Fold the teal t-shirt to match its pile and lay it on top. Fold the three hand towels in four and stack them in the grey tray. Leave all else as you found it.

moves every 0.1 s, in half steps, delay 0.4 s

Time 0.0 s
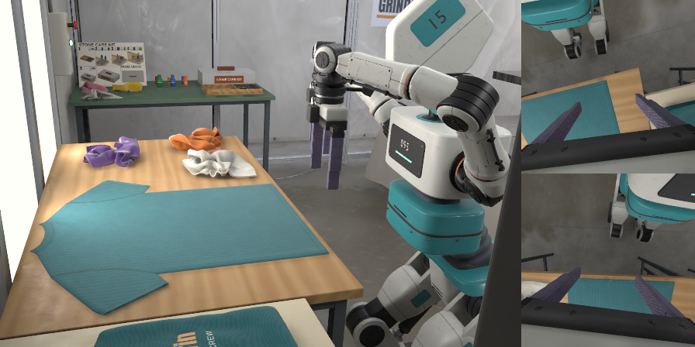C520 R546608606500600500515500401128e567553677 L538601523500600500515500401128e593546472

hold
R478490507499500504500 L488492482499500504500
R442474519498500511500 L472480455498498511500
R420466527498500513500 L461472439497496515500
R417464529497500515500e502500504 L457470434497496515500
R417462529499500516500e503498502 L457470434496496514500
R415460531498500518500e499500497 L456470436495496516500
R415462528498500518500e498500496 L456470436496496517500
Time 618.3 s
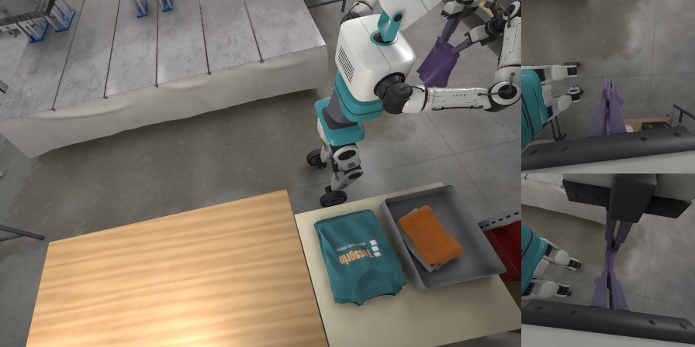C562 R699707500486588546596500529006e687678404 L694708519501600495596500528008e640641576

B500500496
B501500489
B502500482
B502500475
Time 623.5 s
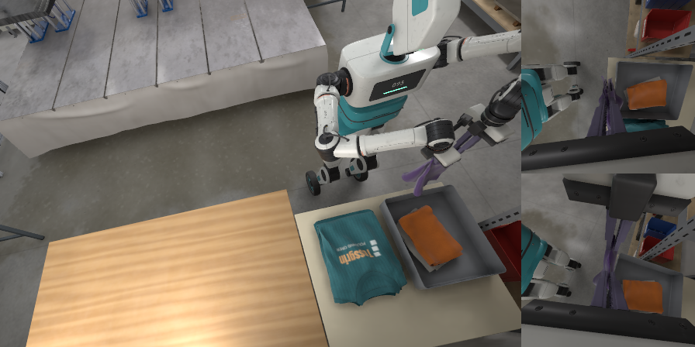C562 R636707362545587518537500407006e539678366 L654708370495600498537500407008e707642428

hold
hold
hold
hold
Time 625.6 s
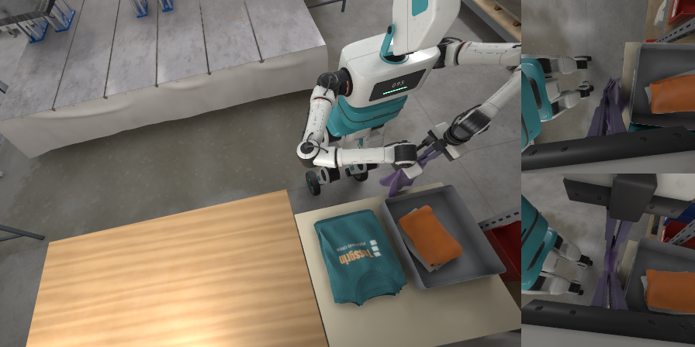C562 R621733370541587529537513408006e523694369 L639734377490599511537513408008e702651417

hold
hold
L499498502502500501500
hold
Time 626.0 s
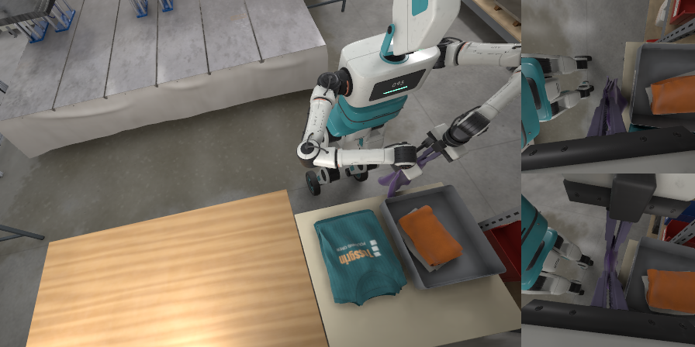C562 R621734370541587529537513408006e523694369 L639735377490599511537514408008e702651417

L500498500
hold
hold
hold
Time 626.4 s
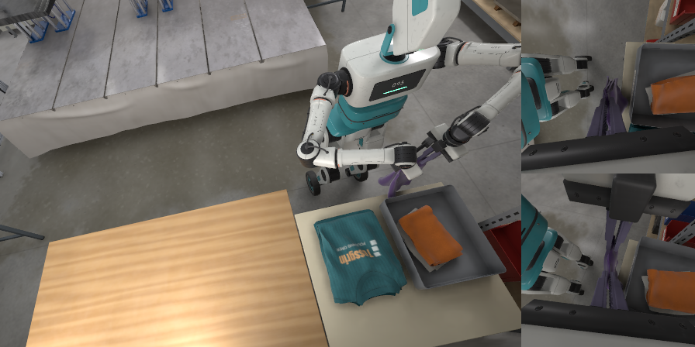C562 R621734370541587529537513408006e523694369 L639735378490599511537514408008e702651417

hold
hold
B501500500
B508500500
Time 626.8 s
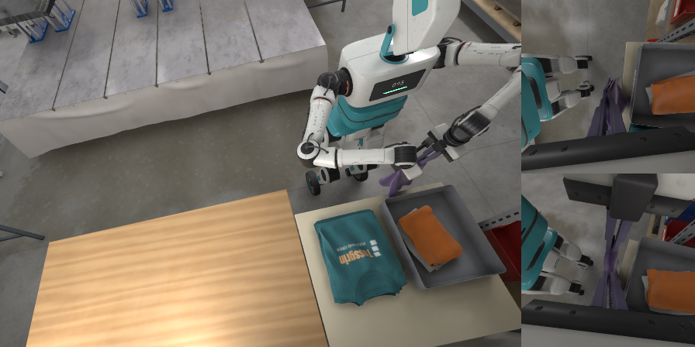C562 R621734370541587529537513408006e523694369 L639735377490599511537514408008e702651417

B522500500
B537500500
B548500500
B555500500
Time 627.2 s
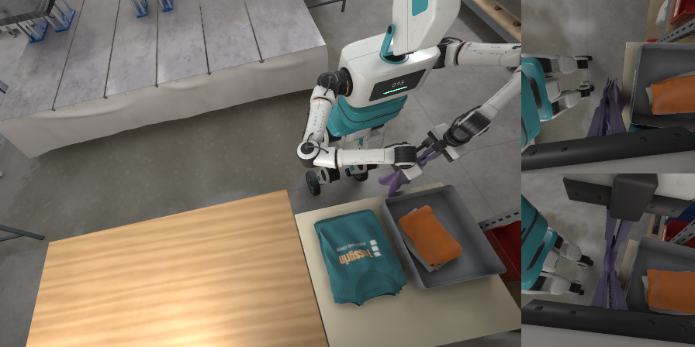C562 R621734370541587529537513408006e523694369 L639735377490599511537514408008e702651417

B556500500
B551500499
B542500499
B529500500
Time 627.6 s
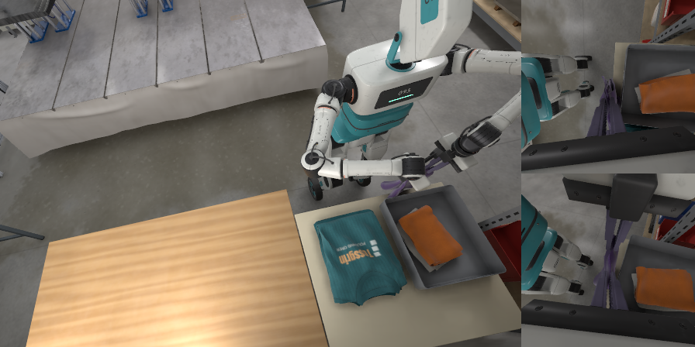C562 R625734356541587529537513408006e527694355 L643735364490599511537514408008e706651403

B514500500
hold
hold
hold
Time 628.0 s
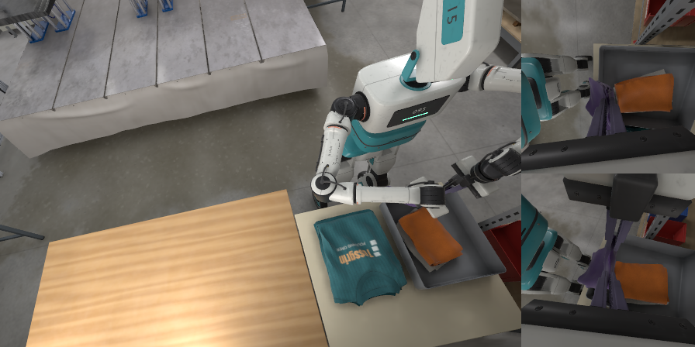C562 R631734334541586530537514408006e533694334 L649735341490599511537514408008e712651381

hold
hold
hold
hold
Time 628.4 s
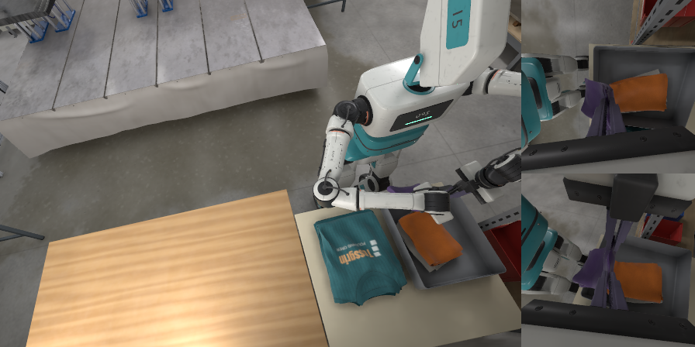C562 R632734331541587529537513408006e534694330 L650734339490599511537514408008e713651378

hold
hold
hold
hold
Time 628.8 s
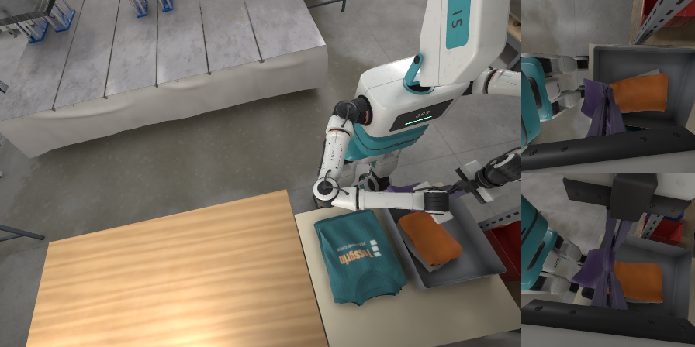C562 R632734331541587529537513408006e534694330 L650735338490599511537514408008e713651378

hold
hold
hold
Le494490503
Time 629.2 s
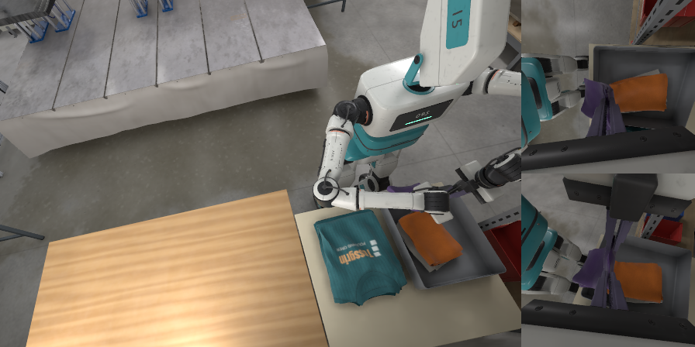C562 R632734331541587529537513408006e534694330 L650735338490599511537514408008e713651378

Le482470508
Le470456513
Le464452515
Le463454514
Le465462513
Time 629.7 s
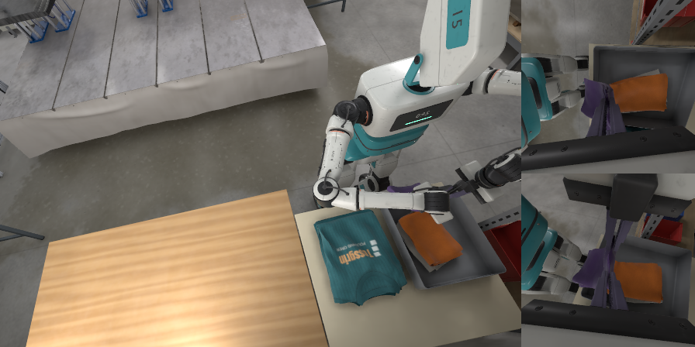C562 R632734331541587529537513408006e534694330 L650735338490599511537514408008e711648379

hold
hold
hold
hold
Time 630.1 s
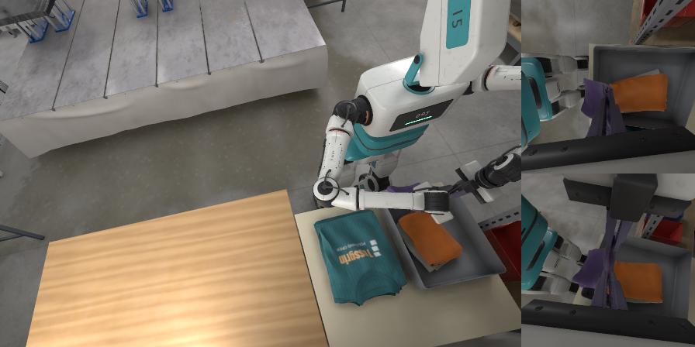C562 R632734331541587529537513408006e534694330 L650735338490599511537514408008e703638382

hold
hold
hold
hold
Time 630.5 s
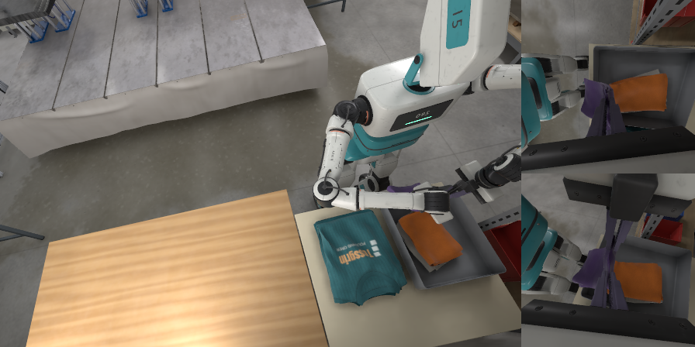C562 R632734331541587529537513408006e534694330 L650735338490599511537514408008e703638382

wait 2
R501508494502500501500 L501508494502500501500
R502518488504500502500 L504518489504500502500
R506528481505500503500 L506530481506500501500
R508534473505500503500 L508534473506500501500
R509532466505500503500 L511532467505500503500
R510524462 L511524463504500502500
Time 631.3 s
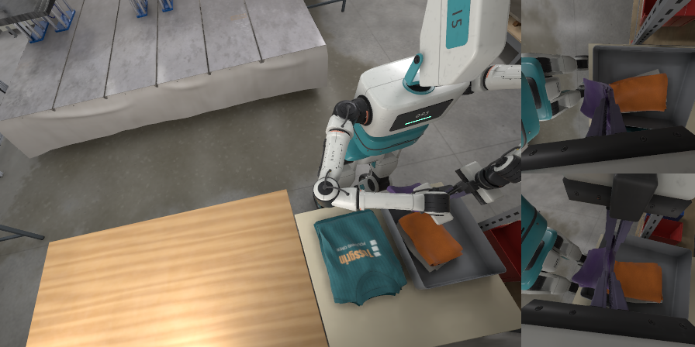C562 R632735330540586530537514408006e534695330 L650736338490599512537515408008e703638381

R513516459502500501500 L513516459
R513510455502500501500 L513510455502500501500
R514506453 L514506453
R514504453 L514506453502500501500
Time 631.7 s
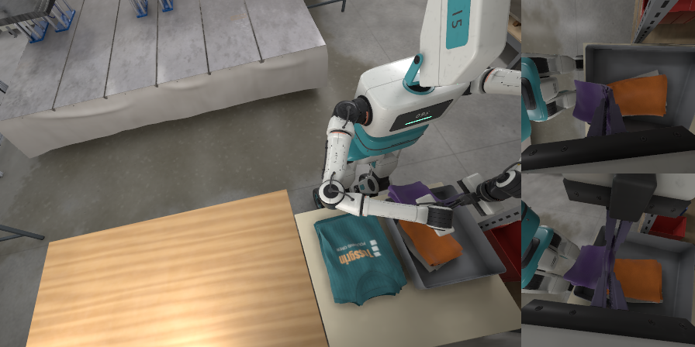C562 R634741324539586533537519409006e538697329 L652743331488598516537519409008e702645376

R514506453 L513506455e494540478
R514508453502500501500 L513508455e494542478
R516512454 L516512454
R515514456 L515512456
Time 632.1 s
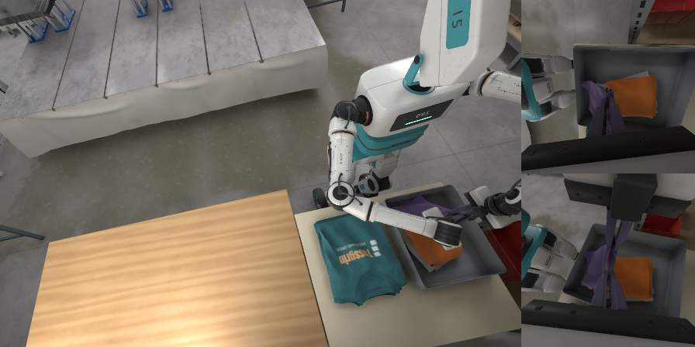C562 R637744314538586535537520409006e545698328 L655745321488598517537521409008e700652371

R510512465497502501500 L510512465e488538484
R507508474 L506510476e495532488
L504504489
R502500496 L502500496
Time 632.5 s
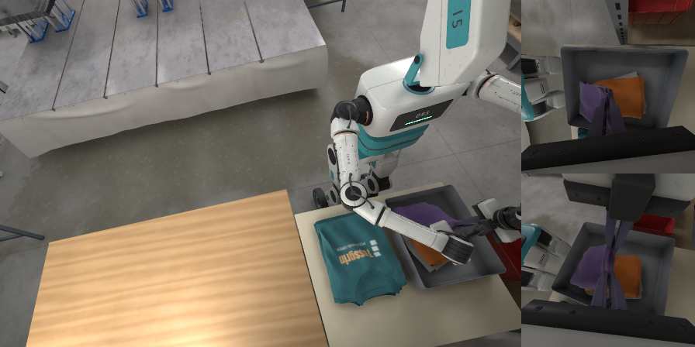C562 R641746303538585536538521410006e558697326 L659747310487598518537521409008e696662365

hold
hold
hold
hold
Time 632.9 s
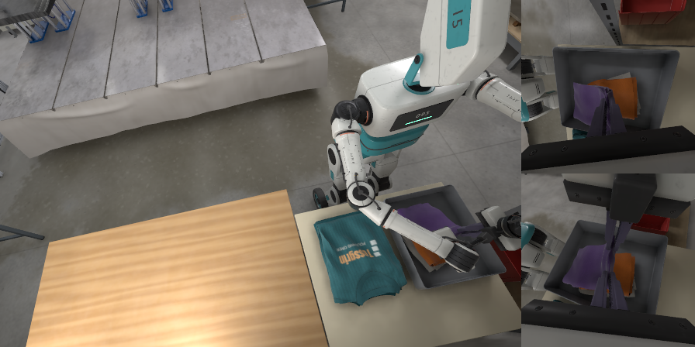C562 R642747299538586534537520409006e561696326 L660748307488598517537521409008e696666363

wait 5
R497496505 L498496504
R494492511 L495490509
R493486517 L493484517
R493482521 L493482521500500500500
R490480522500500500500 L492480523
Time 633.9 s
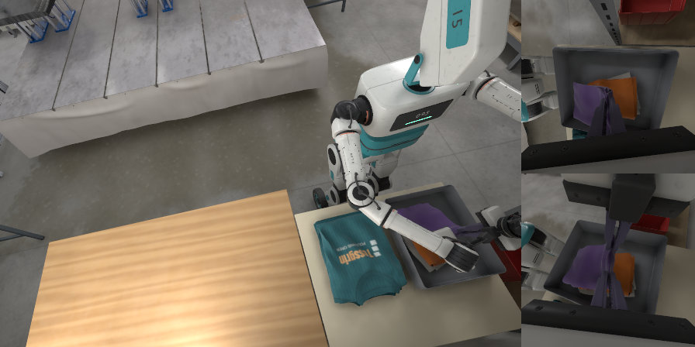C562 R642747299538586534537520409006e561696326 L660748307488598517537521409008e696666363

R490478522498498499500 L490480522498500499500
R491478520 L491478520
R493478521498500499500 L493478521498500499500
R493478521498500499500 L493480521
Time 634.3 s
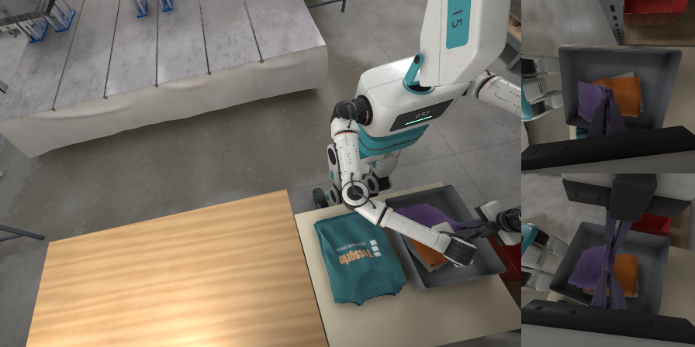C562 R640743304539586534537519409006e555696326 L658744311488598517537520409008e698661366

R491480520498500499500 L494480519498500499500
R493484517498500499500 L494482515498500499500
R496488511498500499500 L496486511
L496494507500500500500
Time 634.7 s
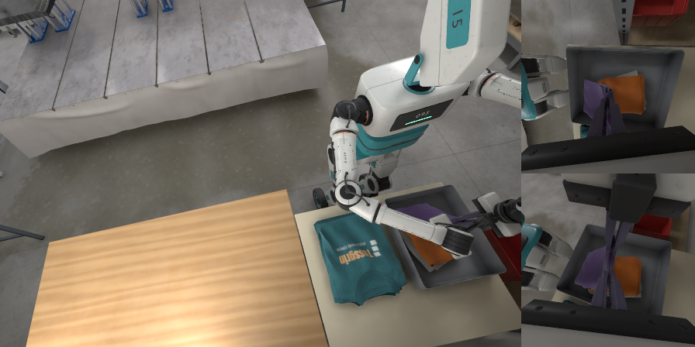C562 R638739308539586532537517409006e551695327 L656740315489598515537518409008e700657368

R499498502 L499498502
hold
R500500500
hold
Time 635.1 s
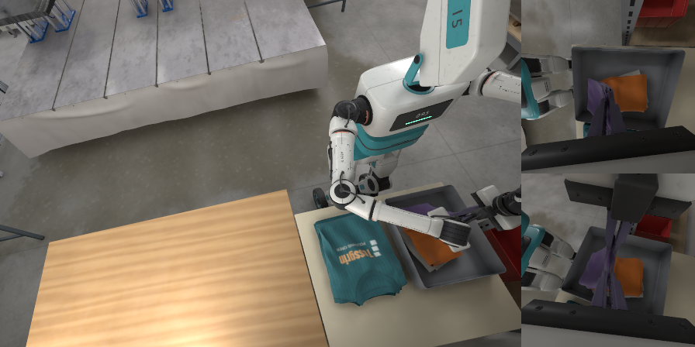C562 R637736311540586531537515408006e547694327 L655737318489599513538516409008e702652371

hold
hold
L499500502
L499500502498500499500
L500500500
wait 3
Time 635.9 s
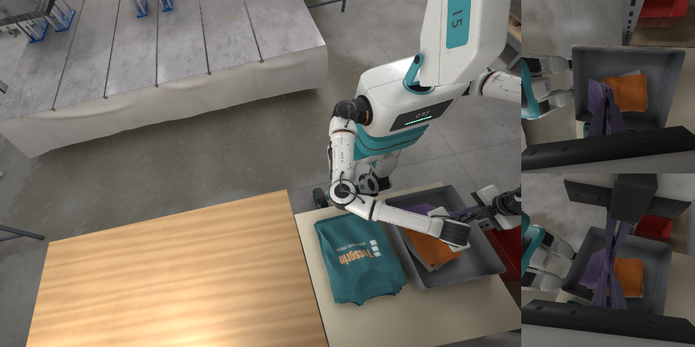C562 R637736311540586531537515409006e547694327 L655737318489599513538516409008e702653371

R502508496 L501510498502500501500
R503520495502500501500 L503520495
R504532489504500502500 L506532489504502502500
R507538483504500502500 L506538485504502502500
R509540480 L508540482504500502500
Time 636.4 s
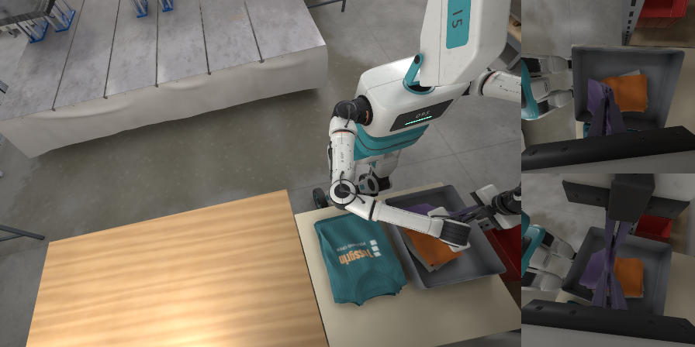C562 R637736311540586531537515409006e547694327 L655737318490599513538516409008e702653371

R509540480 L510540478
R509538475 L511538476
R510536474 L510536474
R511534472 L512534470
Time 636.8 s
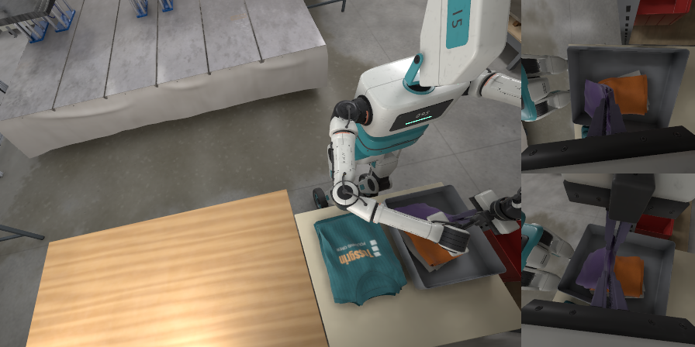C562 R638743308539586533537518409006e551697327 L656744316488598515537519409008e701659367

R512534470 L512532470
R511534467 L512532470
R512534470 L511534472
R511534472 L511536472498500499500
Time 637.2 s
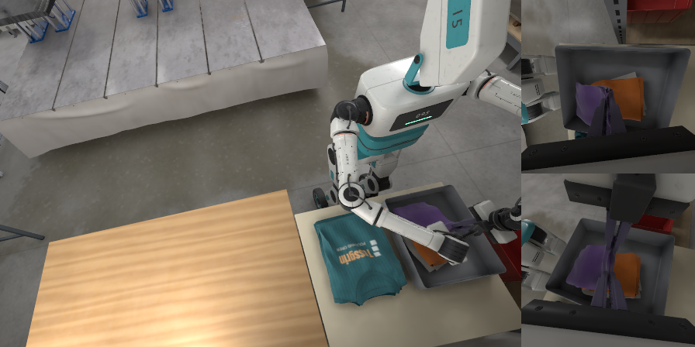C562 R640751303539586533537518409006e556700327 L658753310488598516537519409008e698666364

R511536472 L511536472496500498500
R510538474496502500500 L510538474496500498500
R508538477 L511538476496500498500e486544492
R506532481496500498500 L508532482496500498500
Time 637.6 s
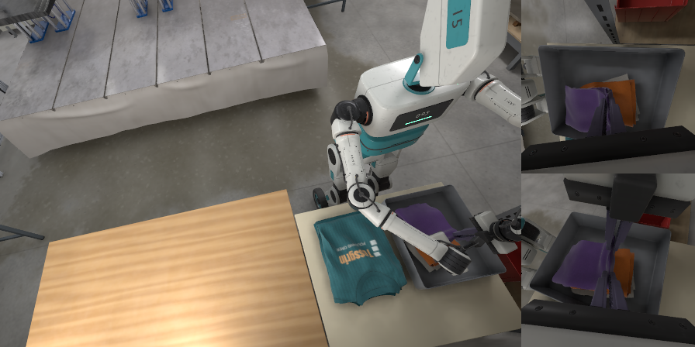C562 R643759296539586533537518409006e565701328 L661760304488598516537519409008e694675361

R505524487496500498500 L505522487
L504512493496500498500
R501504498
L501500498
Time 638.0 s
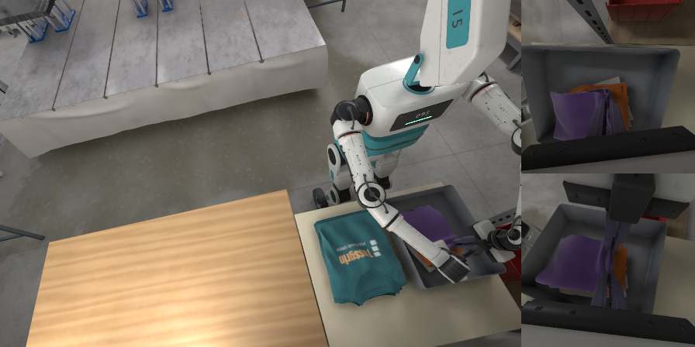C562 R645766291539586532537517409006e572703329 L663767299489598514537517409008e690682359

hold
hold
hold
hold
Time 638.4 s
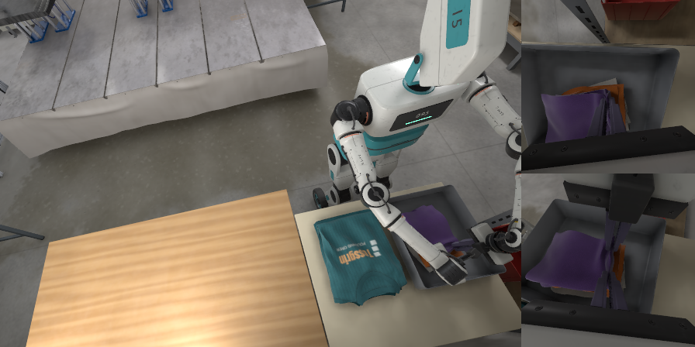C562 R646769290540586531537515408006e574704329 L664770297490599513537516409008e689685359

hold
R498504499496500500500 L500504500496500500500
R499508502492500498507 L500508500492500498505
R500506500493500496500 L501506498493500496500
R501504494495500497520 L501502494493500496518
R503502490495500497500 L505502491492500498500
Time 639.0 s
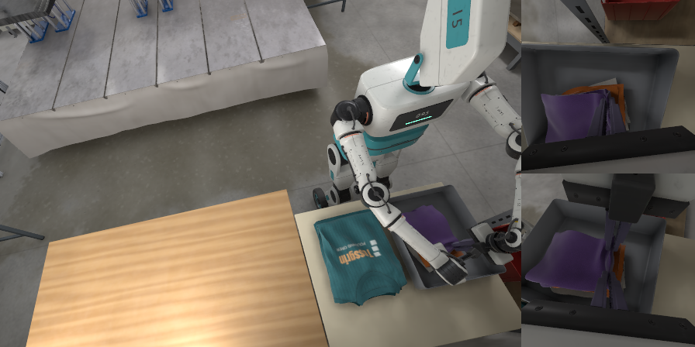C562 R646769290540587529537514408006e573704329 L663771297490599512537515408008e690684359

R505500491494498499522 L505500491494500499513
R505498491492500498500 L503498490495500497500
R506498489493500496513 L502498488493500496513
R504498489493500496500 L503496486492500498500
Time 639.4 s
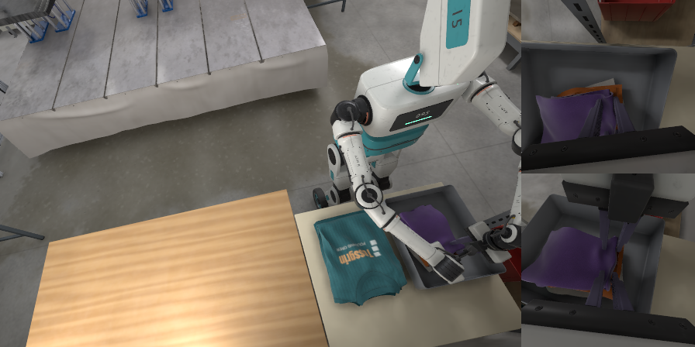C562 R646770289542587526537510408026e569705329 L664771297492599507538510408026e692682360

R505494487493500496500 L507494488494500499500
R503484490494500499500 L505486491495500497500
R503472495494500499500 L500474496493500496500
R501458498493500496500 L501458498492500498500
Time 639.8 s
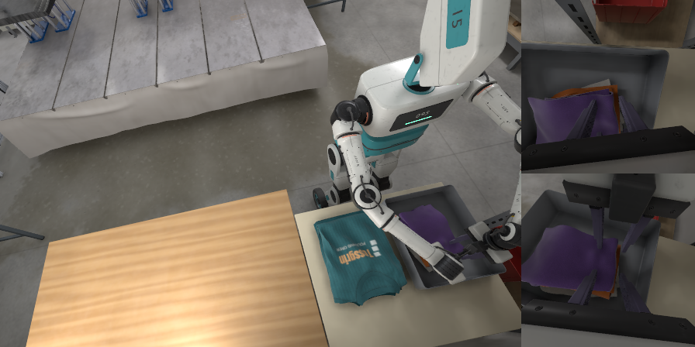C562 R647770287544587522538504408052e568705329 L665771294494600502538504407052e693680360

R500448500493500496503 L502448501492500498503
R496442503493500496500 L498444504495500497500
R494444506495500497500 L496442507495500497500
R491444509496500498500 L497444510
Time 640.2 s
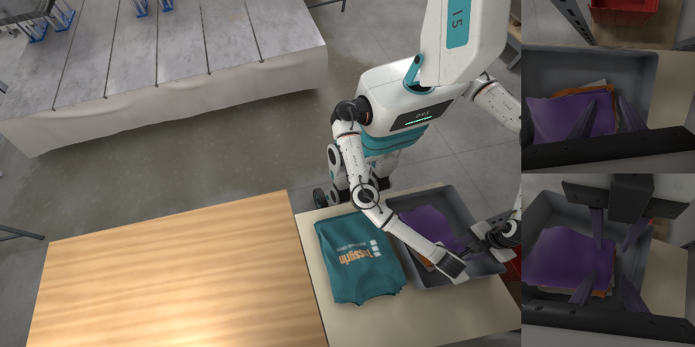C562 R647766285545588517538499407052e566704328 L665767293496600497538499407052e695677361

R491444513496500498500 L497446514496500498500
R486448517 L494448519
R483450518 L491448520498500499500
R485460515500500500500 L492460518
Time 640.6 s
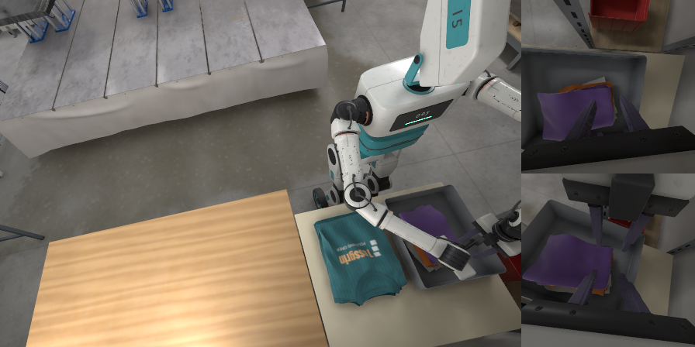C562 R646753286547587512537493408052e559700327 L665754294498600492538493408055e698667364

R489474512 L494474515
R493488508 L498488508
R499496502500498500500
L500500500
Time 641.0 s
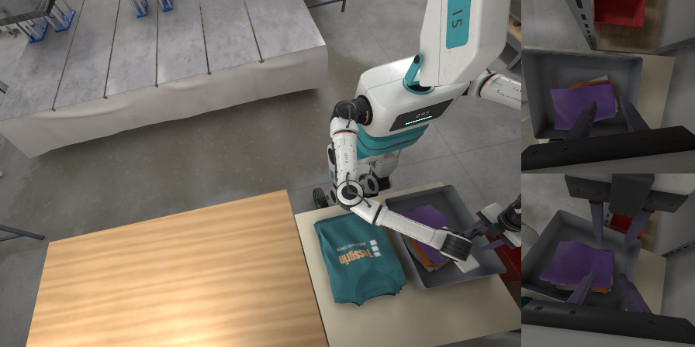C562 R643741290548587511537491408055e551694327 L663742298499599490538491408055e700657368

hold
R499500502500500500503 L499500502500502500503
R490500510496502500500 L499502511496506500500
R480502519491504500505 L498504520492510498505
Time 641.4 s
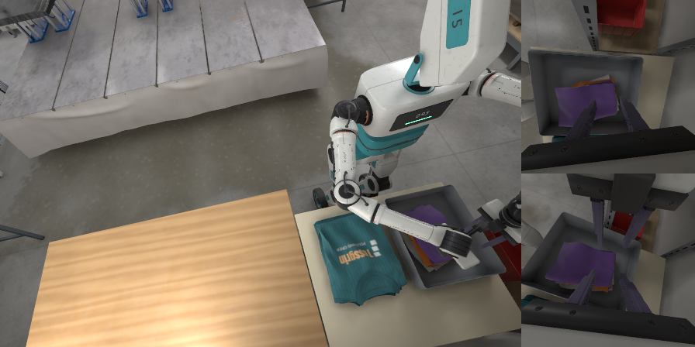C562 R642739291548587511538491408055e550694327 L663740299499600490538491408055e701656369

R469502531487506499500 L497506535487514495500
R460502540482506499504 L495510545482518495503
R455504544479506500500 L494510549482520495500e523460538
R454506546478508502503 L494512549481520494500
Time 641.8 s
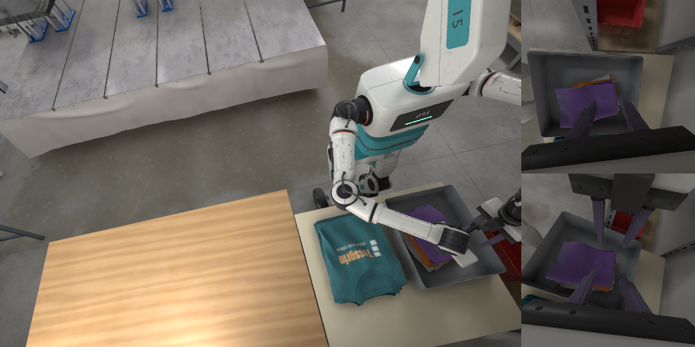C562 R640739293548587507536488408059e545694327 L663741301499599487534488407060e703654371

R454508546478508502500e432492529 L492514548480518496500
R458506543481508501500 L492514548480516498500
R476504528488504500500 L494508531489510499500e527506513
R491502511 L496504511498504499503e549548495
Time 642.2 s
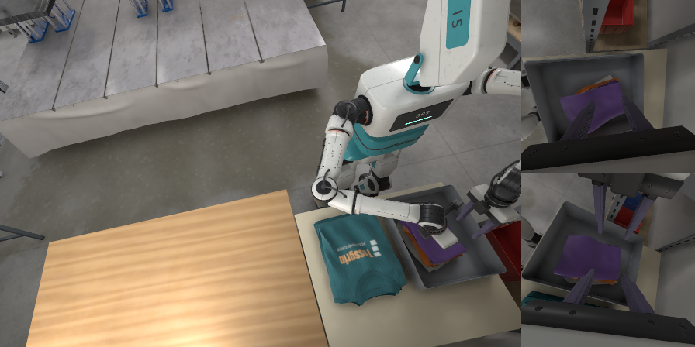C562 R632740301548587493532475409066e532695331 L662743310500597475521475405063e707647377

R500502500 Le552568488
Le547570489
Le543574489
Le535572490
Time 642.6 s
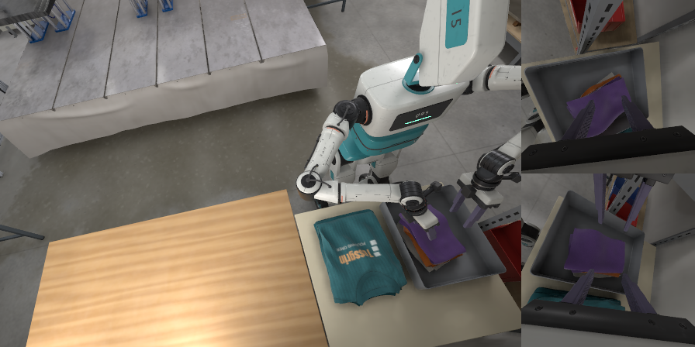C562 R625741308547586480527464411066e520694336 L660745318499593464511464407063e711643382

Le529570493
Le523572495
R500500500 Le519576495
Le513578493
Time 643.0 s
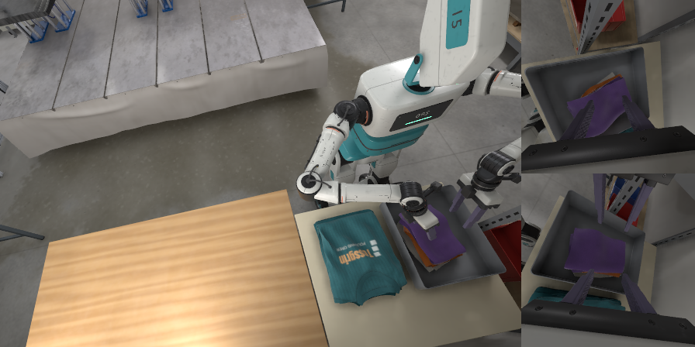C562 R625741308547586480528464411066e520694336 L660745318499593464511465407066e721658380

Le507576495
Re500500500 Le502576496
Le496578495
Re500496500 Le490576497
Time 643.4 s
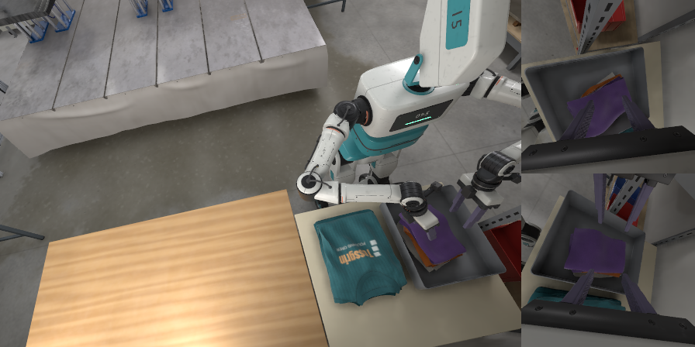C562 R625741308547586480528464411066e520694336 L660745318499593464511465407066e726674378

Le485576498
R500500500500500500503 Le481574501
R485510515493504501500 L497508514491504500500e495562513
R466514532481508501500 L493512533482512499503
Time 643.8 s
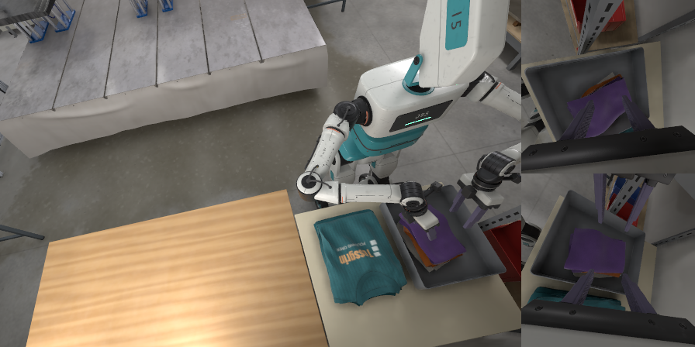C562 R625741308547586481528465411066e520694336 L660745318499594465511465407066e726695377

R455518544476510503500 L490516547477514496500
R454520543474512502500 L489518549476514498504
R462520536478510502500 L490518538479512500500
R474516527486508501500 L493514528487508499500
